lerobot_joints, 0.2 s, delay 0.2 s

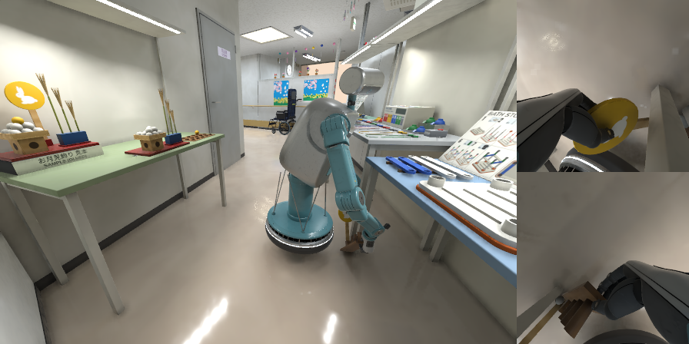R joints 49 27 -80 67 -120 40 -74, 397 -90 261, -29 79 -54, 22 -49 -84, 7, tips 16 37 124, 22 60 125, 4 60 125. L joints 25 17 -7 46 33 -74 83, 290 281 212, -26 -77 -58, 42 -63 65, 3, tips 16 -37 124, 20 -55 126, 4 -55 125. Torso joints 18. Base. Camera 286 -1111 1036, -45 82 -37, 88 47 -1
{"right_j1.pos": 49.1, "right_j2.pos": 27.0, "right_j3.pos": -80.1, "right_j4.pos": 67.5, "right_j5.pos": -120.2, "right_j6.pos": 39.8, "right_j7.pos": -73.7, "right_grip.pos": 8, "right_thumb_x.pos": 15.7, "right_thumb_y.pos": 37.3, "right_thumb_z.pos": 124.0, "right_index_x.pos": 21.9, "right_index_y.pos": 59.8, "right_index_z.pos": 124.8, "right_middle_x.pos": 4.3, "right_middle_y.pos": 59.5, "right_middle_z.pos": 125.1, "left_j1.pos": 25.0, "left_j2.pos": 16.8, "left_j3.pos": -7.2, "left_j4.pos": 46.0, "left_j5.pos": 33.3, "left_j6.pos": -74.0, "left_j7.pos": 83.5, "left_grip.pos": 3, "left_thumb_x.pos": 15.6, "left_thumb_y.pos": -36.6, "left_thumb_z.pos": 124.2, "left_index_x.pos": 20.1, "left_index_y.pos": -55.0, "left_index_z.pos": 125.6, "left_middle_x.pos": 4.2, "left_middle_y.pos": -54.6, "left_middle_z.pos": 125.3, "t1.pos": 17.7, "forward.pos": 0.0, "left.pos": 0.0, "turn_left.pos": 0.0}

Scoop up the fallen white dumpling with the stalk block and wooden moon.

{"right_j1.pos": 49.1, "right_j2.pos": 27.1, "right_j3.pos": -80.0, "right_j4.pos": 67.7, "right_j5.pos": -120.0, "right_j6.pos": 39.8, "right_j7.pos": -73.9, "right_grip.pos": 0, "right_thumb_x.pos": 18.5, "right_thumb_y.pos": 66.3, "right_thumb_z.pos": 109.9, "right_index_x.pos": 20.0, "right_index_y.pos": 43.5, "right_index_z.pos": 117.9, "right_middle_x.pos": 4.9, "right_middle_y.pos": 45.6, "right_middle_z.pos": 118.1, "left_j1.pos": 23.5, "left_j2.pos": 17.0, "left_j3.pos": -6.6, "left_j4.pos": 48.8, "left_j5.pos": 33.7, "left_j6.pos": -74.4, "left_j7.pos": 84.3, "left_grip.pos": 0, "left_thumb_x.pos": 15.6, "left_thumb_y.pos": -59.5, "left_thumb_z.pos": 114.3, "left_index_x.pos": 19.6, "left_index_y.pos": -39.3, "left_index_z.pos": 118.4, "left_middle_x.pos": 5.0, "left_middle_y.pos": -47.7, "left_middle_z.pos": 121.4, "t1.pos": 17.8, "forward.pos": 0.0, "left.pos": 0.0, "turn_left.pos": 0.0}
